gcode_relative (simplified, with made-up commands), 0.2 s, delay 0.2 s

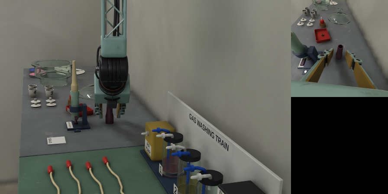R 559 -597 48, 74 -11 -67, -15 -99 0, 56. Camera -846 -320 526, 92 -27 -28, -28 -96 2

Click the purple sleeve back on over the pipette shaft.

G91 G1 X1.2 Y-0.5 Z-3.0
